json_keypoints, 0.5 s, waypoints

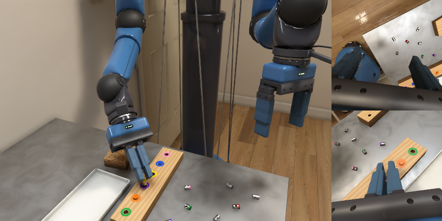R 581 -29 55, 58 52 -62, 67 -75 0, 9. L 500 241 171, 17 0 -99, 69 -71 12, 94. Camera 995 141 464, -84 -23 -49, -25 97 -3
{"right": {"points": [511.1, -91.4, 129.1, 571.5, -18.0, 54.6, 590.8, -39.5, 54.5]}, "left": {"points": [479.9, 241.3, 289.3, 539.7, 200.7, 177.9, 461.0, 282.0, 164.3]}}

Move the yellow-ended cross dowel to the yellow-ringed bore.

{"right": {"points": [475.3, -85.5, 133.1, 536.6, -12.9, 58.6, 554.1, -32.5, 58.6]}, "left": {"points": [479.6, 241.3, 289.4, 539.6, 200.7, 178.0, 460.8, 282.0, 164.3]}}
